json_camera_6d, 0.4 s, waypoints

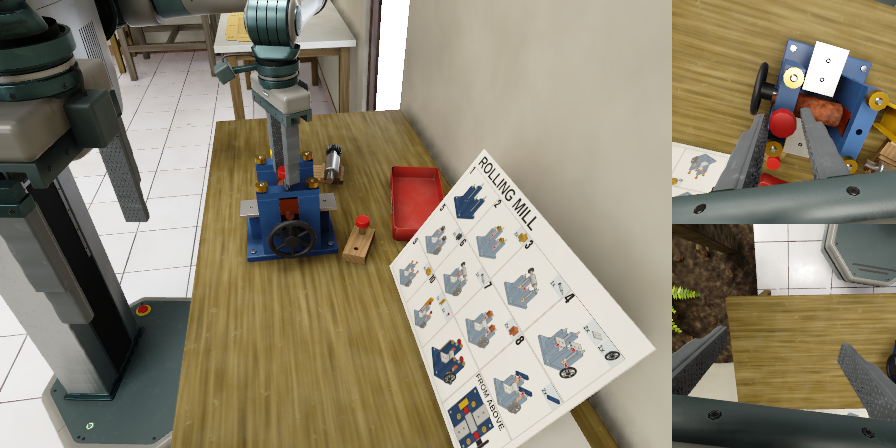R -219 29 425, 0 78 62, 2 -62 78, 128. L -91 -97 808, 0 78 62, -53 -52 67, 39. Base. Camera 1424, 0 -79 -62
{"right": {"position": [-0.219, 0.029, 0.425], "rotation": [-1.000, -0.009, 0.012, 0.015, -0.620, 0.784], "gripper": 0.128}, "left": {"position": [-0.091, -0.097, 0.808], "rotation": [-0.847, 0.332, -0.415, -0.532, -0.523, 0.666], "gripper": 0.039}, "base": [0.000, 0.000, 0.000]}

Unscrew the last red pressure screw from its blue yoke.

{"right": {"position": [-0.219, 0.029, 0.425], "rotation": [-1.000, -0.010, 0.012, 0.015, -0.621, 0.784], "gripper": 0.128}, "left": {"position": [-0.091, -0.094, 0.808], "rotation": [-0.885, -0.288, 0.367, 0.466, -0.549, 0.694], "gripper": 0.038}, "base": [0.000, 0.000, 0.000]}
